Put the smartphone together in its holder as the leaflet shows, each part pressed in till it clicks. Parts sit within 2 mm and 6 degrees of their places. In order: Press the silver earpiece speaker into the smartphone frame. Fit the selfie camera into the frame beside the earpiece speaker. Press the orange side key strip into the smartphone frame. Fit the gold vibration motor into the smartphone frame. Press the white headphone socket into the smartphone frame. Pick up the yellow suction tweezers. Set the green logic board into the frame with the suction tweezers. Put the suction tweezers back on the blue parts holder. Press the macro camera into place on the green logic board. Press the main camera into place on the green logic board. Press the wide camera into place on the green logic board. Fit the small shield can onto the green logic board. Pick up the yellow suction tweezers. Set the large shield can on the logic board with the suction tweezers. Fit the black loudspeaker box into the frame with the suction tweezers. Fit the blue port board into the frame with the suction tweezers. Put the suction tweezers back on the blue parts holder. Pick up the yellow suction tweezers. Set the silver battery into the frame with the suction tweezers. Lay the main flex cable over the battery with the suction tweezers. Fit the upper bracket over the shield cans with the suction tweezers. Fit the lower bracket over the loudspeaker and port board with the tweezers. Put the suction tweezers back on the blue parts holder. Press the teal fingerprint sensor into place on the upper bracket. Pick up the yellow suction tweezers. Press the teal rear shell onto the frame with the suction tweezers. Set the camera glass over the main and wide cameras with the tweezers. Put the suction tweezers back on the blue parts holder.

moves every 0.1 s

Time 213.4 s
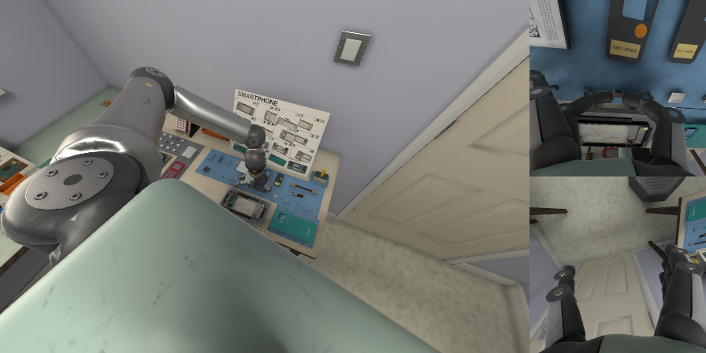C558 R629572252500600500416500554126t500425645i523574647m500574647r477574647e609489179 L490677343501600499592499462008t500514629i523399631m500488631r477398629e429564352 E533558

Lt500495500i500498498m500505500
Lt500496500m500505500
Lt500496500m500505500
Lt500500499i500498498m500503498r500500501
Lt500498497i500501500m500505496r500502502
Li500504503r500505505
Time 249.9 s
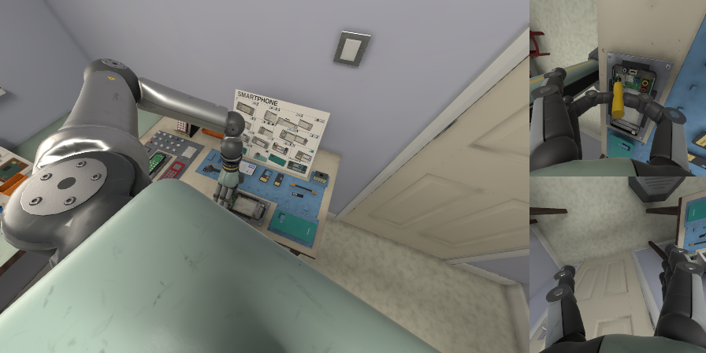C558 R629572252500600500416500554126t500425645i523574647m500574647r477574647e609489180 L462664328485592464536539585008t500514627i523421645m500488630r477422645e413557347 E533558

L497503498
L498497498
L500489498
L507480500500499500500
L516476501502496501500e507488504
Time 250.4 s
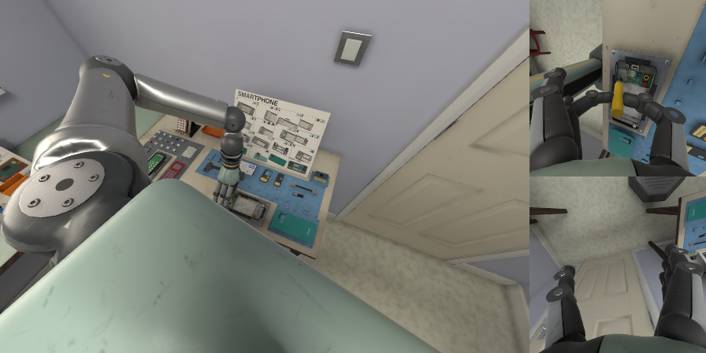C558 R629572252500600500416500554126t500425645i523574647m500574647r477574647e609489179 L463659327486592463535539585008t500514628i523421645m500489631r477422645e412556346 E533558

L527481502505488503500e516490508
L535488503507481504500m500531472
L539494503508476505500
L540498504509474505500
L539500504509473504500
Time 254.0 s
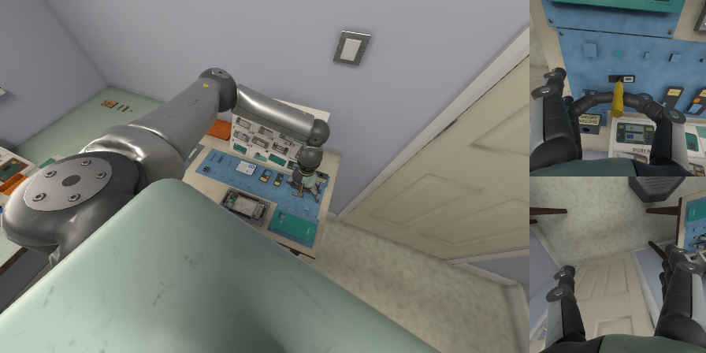C558 R629572252500600500416500554126t500425645i523574647m500574647r477574647e609489179 L536665338504600498408504538008t500514628i523421645m500489631r477422645e468565353 E533558

L493480498500502500500
L486476494500505500500
L481480491500512500500
L479487492500519500500
L477493491500525501500
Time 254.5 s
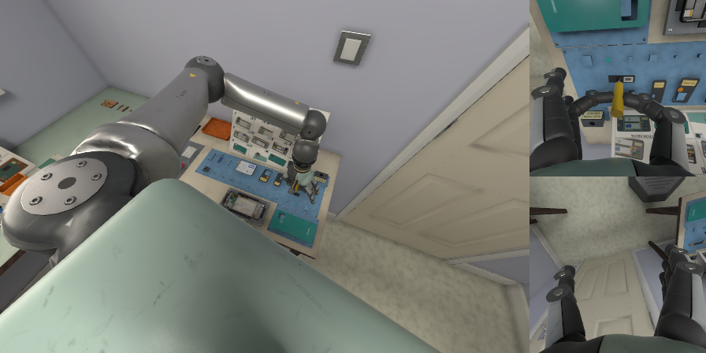C558 R629572252500600500416500554126t500425645i523574647m500574647r477574647e609489179 L529656335504600498416504554008t500514628i523421645m500489631r477422645e461559355 E533558

L477497491500527501500e488492502
L478499491500528501500e488492502
L478500491500528500500e488495501
L477500491500528500500
L478499491500528501500
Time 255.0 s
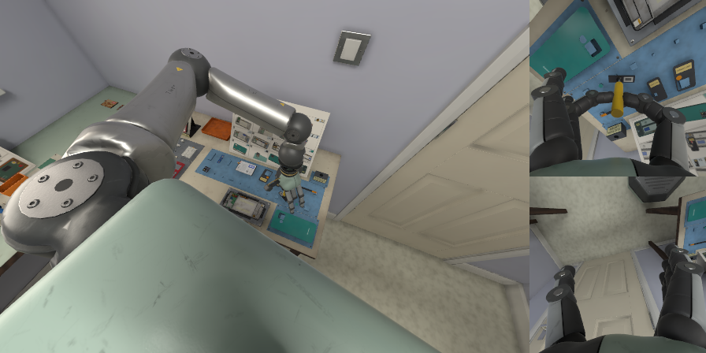C558 R629572252500600500416500554126t500425645i523574647m500574647r477574647e609489179 L518655330502600497450503586008t500514628i523421645m500489631r477422645e453556356 E533558

L477499491500529501500
L478500491500528500500
L477500491500528500500
L478499491500528500500
L478500491499528501500e489495500
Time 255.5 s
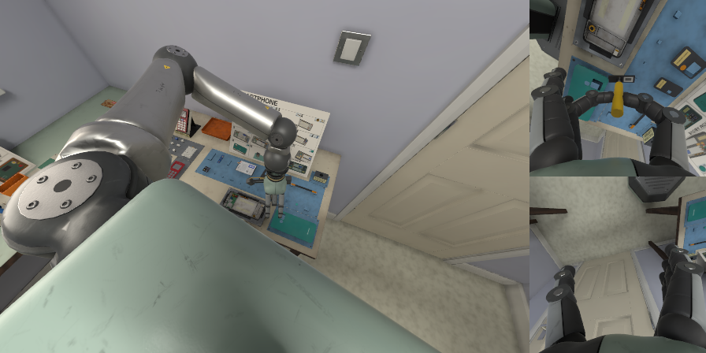C558 R629572252500600500416500554126t500425645i523574647m500574647r477574647e609489179 L505655325500600497506503600008t500514628i523421645m500489631r477422645e446555356 E533558

L477501491499527501500
L475504490499524500500
L473509488499521500500
L476511490500513500500
L482511493500506500500
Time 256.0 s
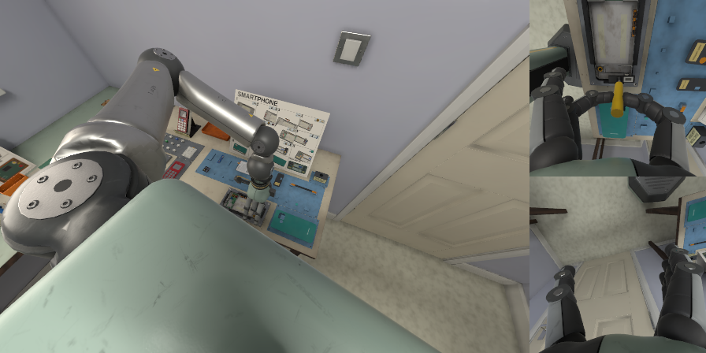C558 R629572252500600500416500554126t500425645i523574647m500574647r477574647e609490179 L493659319498600496545504589008t500514628i523421645m500489631r477422645e438556355 E533558

L490507496
hold
hold
hold
hold
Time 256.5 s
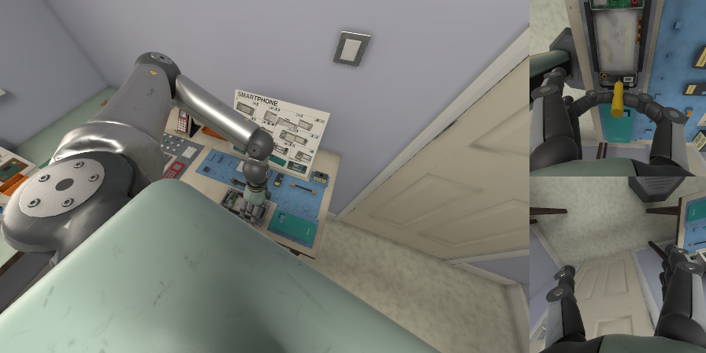C558 R629572252500600500416500554126t500425645i523574647m500574647r477574647e609490179 L490661319497600496547505588008t500514628i523421645m500489631r477422645e436557354 E533558

L499499500500500499500
L499500500
L499503500
L499505500
L499505500
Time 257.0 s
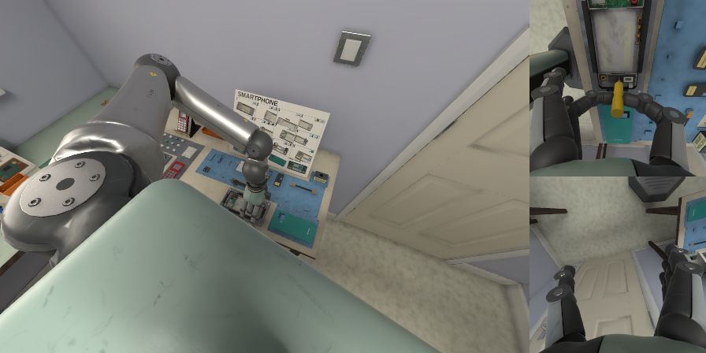C558 R629572252500600500416500554126t500425645i523574647m500574647r477574647e609490179 L490662319498600496547505588008t500514628i523421645m500489631r477422645e435558354 E533558

L499504499
hold
hold
hold
L500502503494501502500
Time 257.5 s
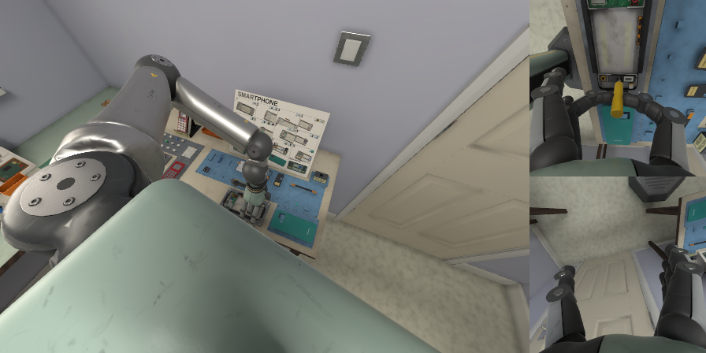C558 R629572252500600500416500554126t500425645i523574647m500574647r477574647e609490180 L490663319498600495547506588008t500514628i523421645m500489631r477422645e435559354 E533558

L501503506487501505500
L502503508484500507500
L502503508484500507500
L502504507485500506500
L502504505488500505500
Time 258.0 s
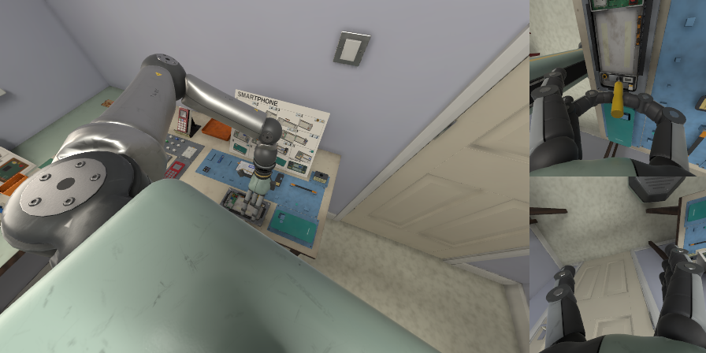C558 R629572252500600500416500554126t500425645i523574647m500574647r477574647e609490180 L492663323487594468545534582008t500514628i523421645m500488631r477422645e439558355 E533558

Le509501501
L498504499498500501500
L496506498
L496509498
Lt500482488
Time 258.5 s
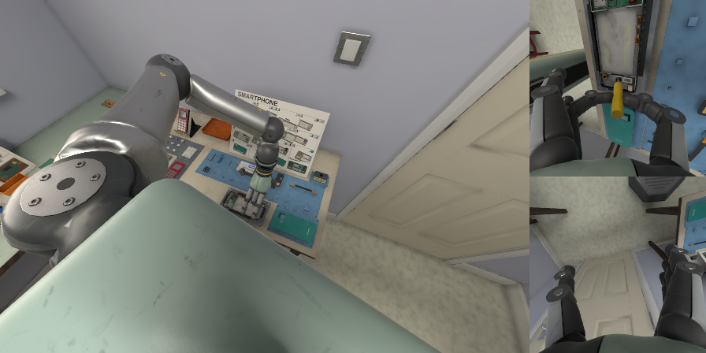C558 R629572252500600500416500554126t500425645i523574647m500574647r477574647e609490180 L492664323486592465545538581008t500514627i523421645m500488630r477422645e441559355 E533558

L496508498t500482488m500532475
hold
hold
L496509497
L496511497
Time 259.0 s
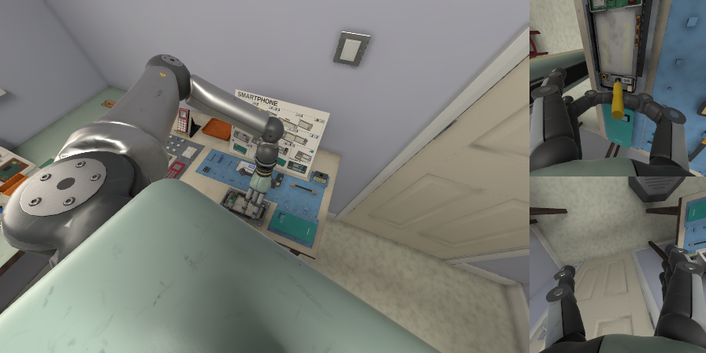C558 R629572252500600500416500554126t500425645i523574647m500574647r477574647e609490180 L492664323486592465545538581008t500514627i523421645m500488630r477422645e441559355 E533558

hold
L496508498
hold
L497506498
L498504498
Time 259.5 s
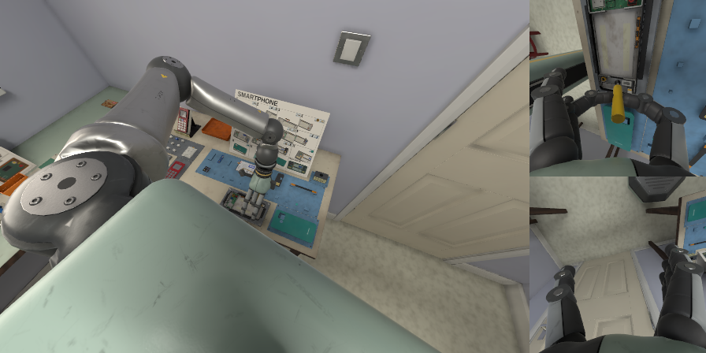C558 R629572252500600500416500554126t500425645i523574647m500574647r477574647e609490180 L491665323485592465545538581008t500514627i523421645m500488630r477422645e441560355 E533558

L498497498
L497488499
L494479505
L489476514501500499500
L479481525503499499500
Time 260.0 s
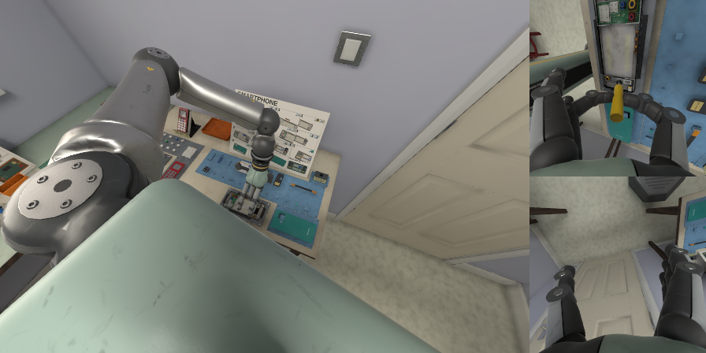C558 R629572252500600500416500554126t500425645i523574647m500574647r477574647e609489179 L489658326486593465545537581007t500514628i523421645m500489631r477422645e436555354 E533558

L470489536506499498500e468485494
L465495541507499497500e465487492
L464498544508499497500
L464499544508499498500
L464500544508499498500
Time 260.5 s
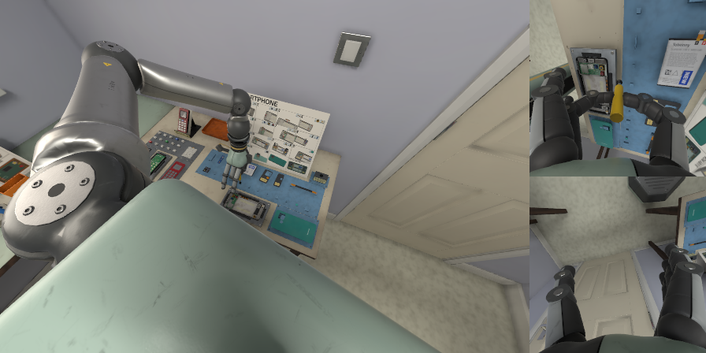C558 R629573252500600500416500554126t500425645i523574647m500574647r477574647e610490179 L471656348491597477545525586007t500514628i523421645m500489631r477422645e417550349 E533558

L465499544508498497500
L464499544508498497500
L465499543508499497500
L465500543508499498500
L466502541507499498500
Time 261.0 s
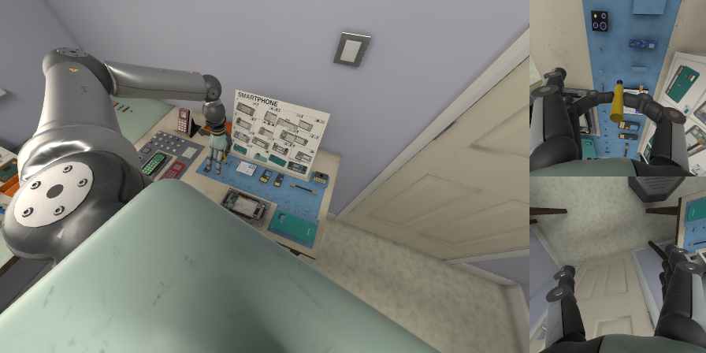C558 R629573252500600500416500554126t500425645i523574647m500574647r477574647e610490179 L451656374497600491543509590006t500514627i523421645m500490631r477422645e403550341 E533558

L470506537506499498500
L478509527
L486509517
L494504507501500500500
L498501501
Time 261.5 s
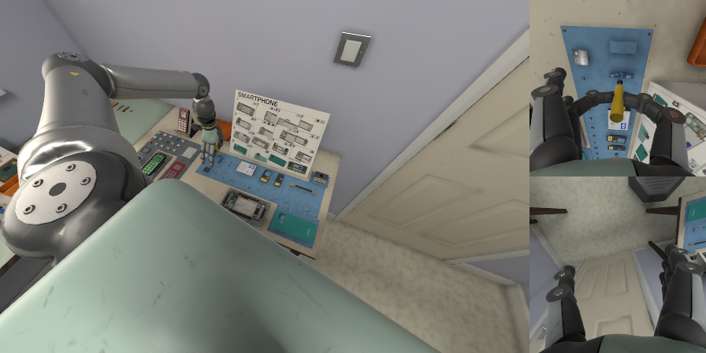C558 R629573252500600500416500554126t500425645i523574647m500574647r477574647e610490179 L442660385499600495542505590006t500514627i523421645m500490630r477422645e402552340 E533558

hold
hold
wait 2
L501499499
hold
hold
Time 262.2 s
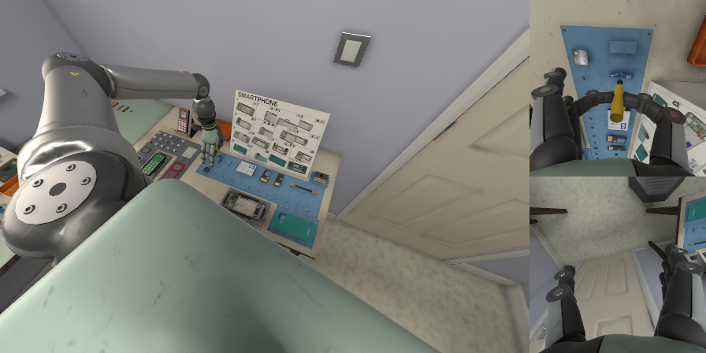C558 R629573252500600500416500554126t500425645i523574647m500574647r477574647e610490179 L442660385499600495542505590006t500514627i523421645m500490630r477422645e402552340 E533558

hold
L500502498501498504500e508497506
L500505498501496506500
L501509499501496505500
L500514499500498502500
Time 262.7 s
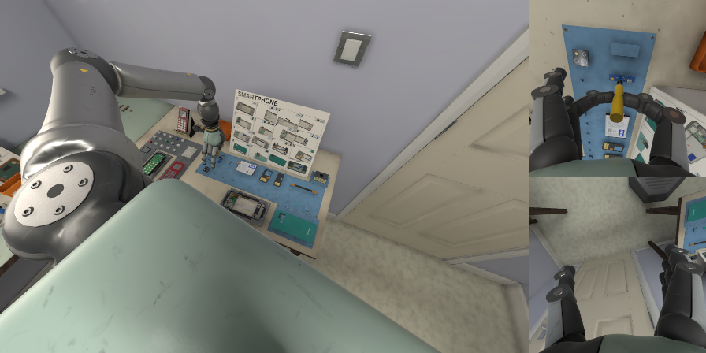C558 R629572252500600500416500554126t500425645i523574647m500574647r477574647e609489179 L442663385493600496538506592006t500514627i523421645m500490631r477422645e405551342 E533558

L499513499
L499509499
L499506499
L500505499
L500503499
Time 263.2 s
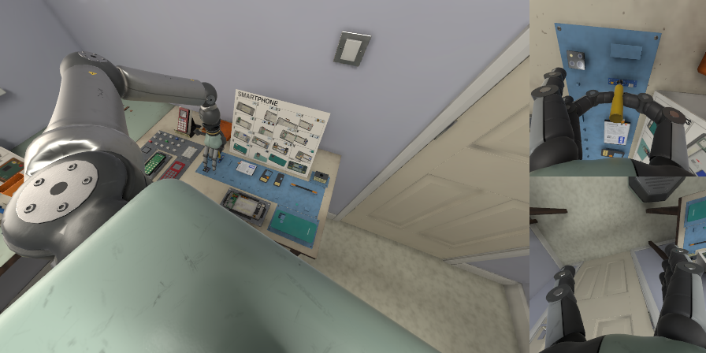C558 R629572252501600500416500554126t500425645i523574647m500574647r477574647e609490179 L442667385493600496538506592007t500514627i523421645m500489630r477422645e407553344 E533558

hold
hold
Lm500531473
L499502499
L499496499
L499488498
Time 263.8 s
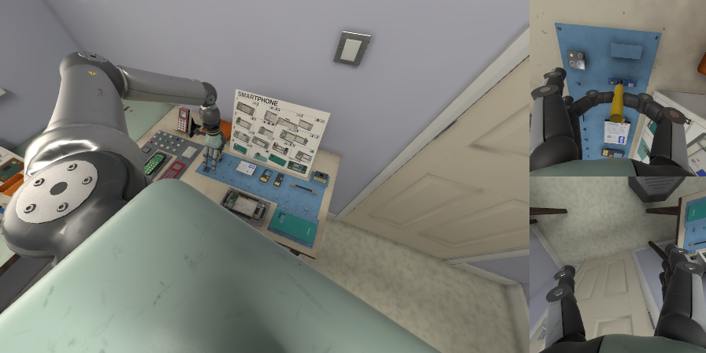C558 R629572252500600500416500554126t500425645i523574647m500574647r477574647e609489180 L442667385493600496538507592007t500514628i523421645m500489631r477422645e407553343 E533558

L504480493
L510478484
L518483472
L526489462
L530495457
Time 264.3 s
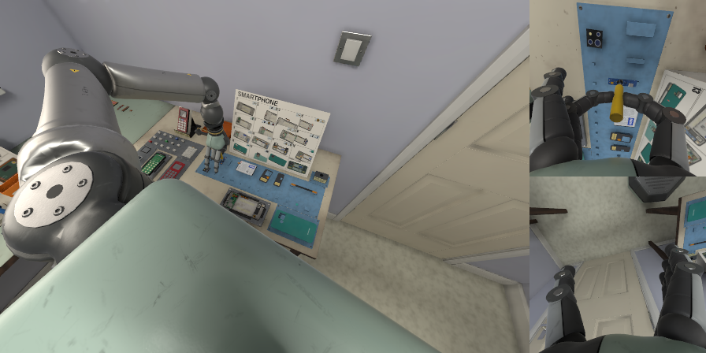C558 R629572252501600500416500554126t500425645i523574647m500574647r477574647e609489179 L450658374493600496538506592007t500514628i523421645m500489631r477422645e403550341 E533558

L532498455e508499506
L532499455e513497509
L532499455
L531499455
L531500454
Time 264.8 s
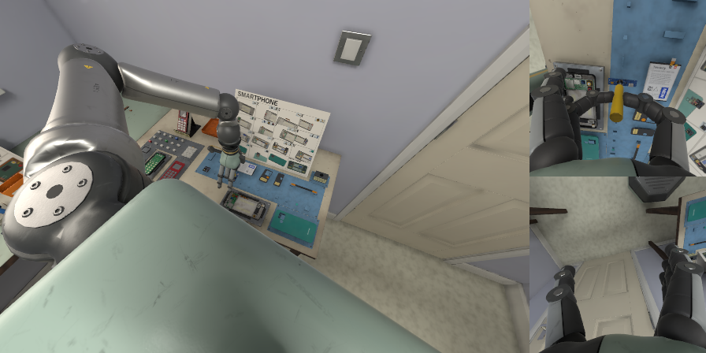C558 R629572252500600500416500554126t500425645i523574647m500574647r477574647e609489179 L467657350492600496538506592007t500514628i523421645m500489631r477422645e410550345 E533558

L531500454
L531500455e536502516
L531499455
L531500455
L529505458m500531471
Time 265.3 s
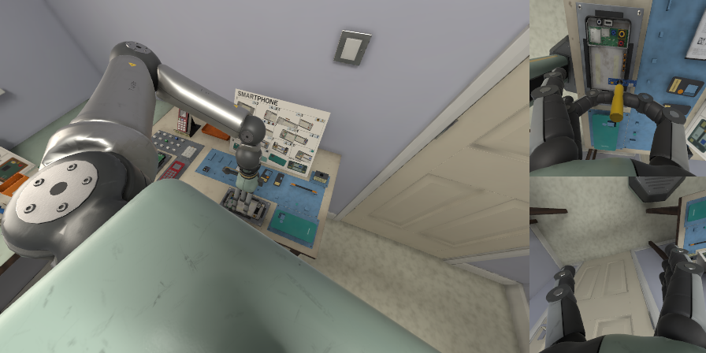C558 R629571252500600500416500554126t500425645i523574647m500574647r477574647e609489179 L484657326492600497538506592007t500514628i523421645m500489631r477422645e430552353 E533558

L525510463
L517513473
L510512484
L504507492
hold
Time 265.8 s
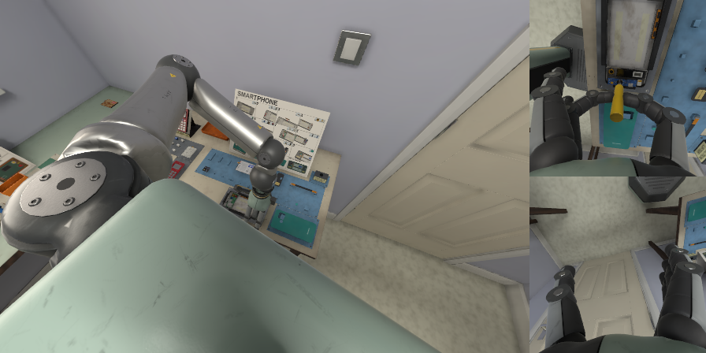C558 R629572252500600500416500554126t500425645i523574647m500574647r477574647e608489179 L492663314492600496538507592007t500514628i523421645m500489631r477422645e446559355 E533558

hold
hold
hold
hold
hold
L498500501
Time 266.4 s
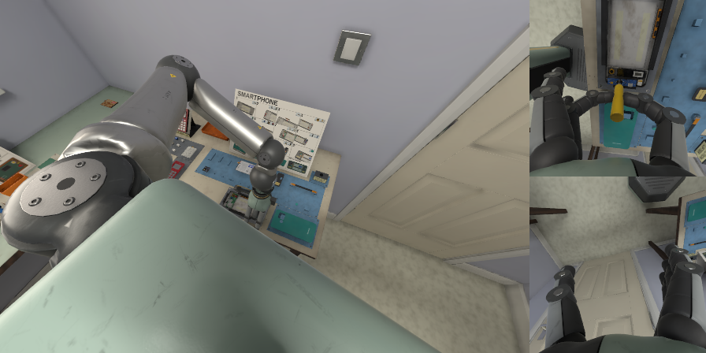C558 R629572252500600500416500554126t500425645i523574647m500574647r477574647e609489179 L492663314492600496538507592007t500514628i523421645m500489631r477422645e446559355 E533558

hold
hold
hold
L499499499501501499500
L499499499501501498500
L499502499
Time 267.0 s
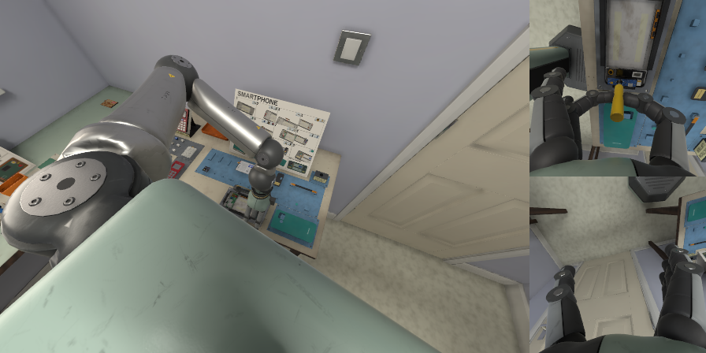C558 R629572252500600500416500554126t500425645i523574647m500574647r477574647e609489179 L492663314493600497539505592007t500514628i523421645m500489631r477422645e445559355 E533558

L499504499500500499500
L499505500
L499504500
hold
hold
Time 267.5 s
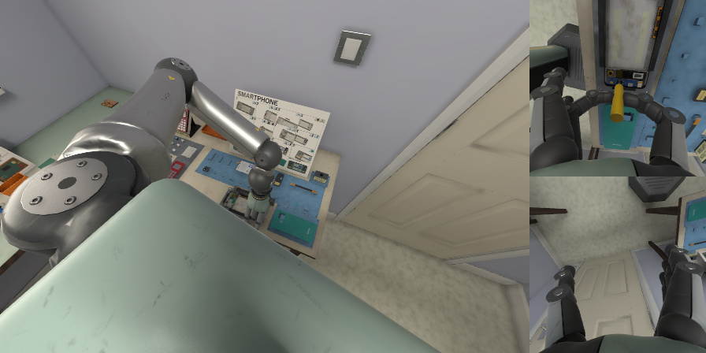C558 R629572252500600500416500554126t500425645i523574647m500574647r477574647e609489180 L492665314494600497539505592007t500514628i523421645m500489631r477422645e444561355 E533558

L500502503494500503500e499496501
L501502506488500505500
L502503507484500506500
L502503508483500507500
L502503507485500506500
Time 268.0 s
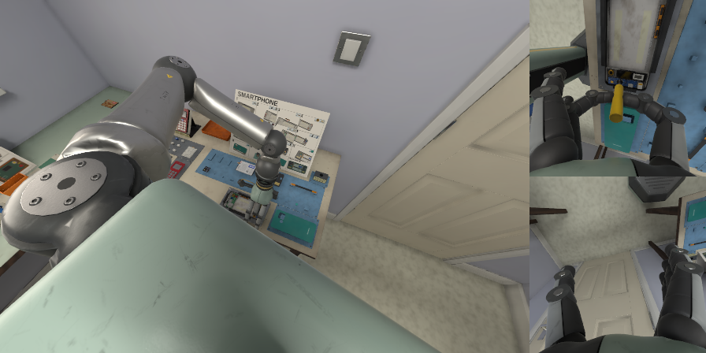C558 R629572252500600500416500554126t500425645i523574647m500574647r477574647e609490180 L493665316487597479538524589008t500514628i523421645m500489631r477422645e445560355 E533558

L501503505489500505500
L500503502494500503500
L498504499
L497507498
L496510499
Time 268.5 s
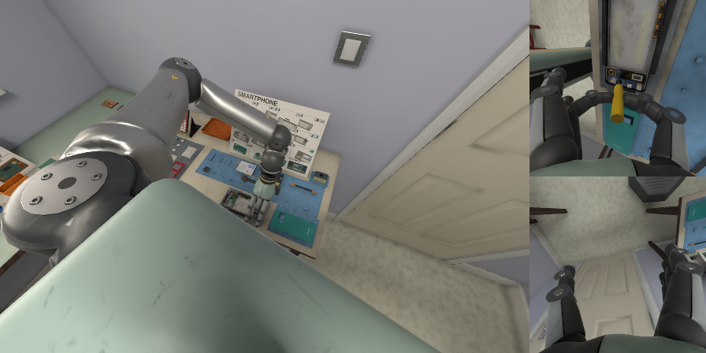C558 R629572252500600500416500554126t500425645i523574647m500574647r477574647e609490180 L493666318481592466536539585008t500514628i523421645m500489630r477422645e447561355 E533558

hold
Lm500532475
L497507498
hold
hold
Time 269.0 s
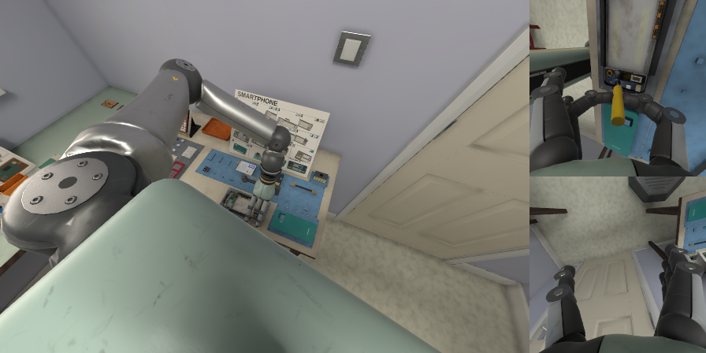C558 R629572252500600500416500554126t500425645i523574647m500574647r477574647e609490180 L493667318481592466536539585008t500514627i523421645m500488630r477422645e447561355 E533558

L496508498
L496511499
L496511499
hold
hold
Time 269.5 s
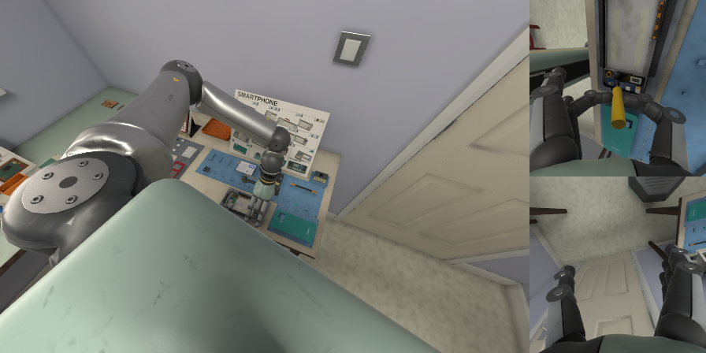C558 R629572252500600500416500554126t500425645i523574647m500574647r477574647e609490180 L493668318481592466536539585008t500513626i523421645m500487630r477422645e447562355 E533558

hold
L497510499
L498512499
hold
hold
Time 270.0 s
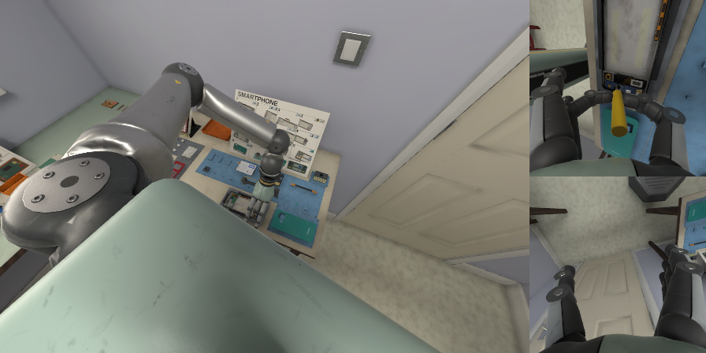C558 R629572252500600500416500554126t500425645i523574647m500574647r477574647e609490180 L493670318481592466536539585008t500513627i523421645m500487630r477422645e448563355 E533558

hold
hold
L499498501
L500490501
L507482504m500532472
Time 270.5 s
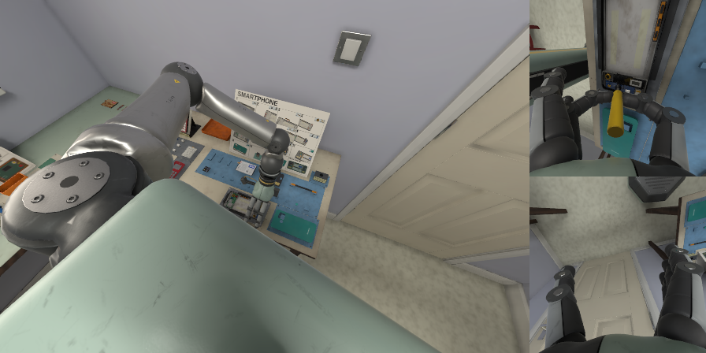C558 R629572252500600500416500554126t500425645i523574647m500574647r477574647e609489179 L493668318481592466536539585007t500513627i523421645m500488632r477422645e447562355 E533558

L517477508502500499500e513484503
L530482516505500498500
L541489524508501498500
L546495528510501498500
L547498529511500497500
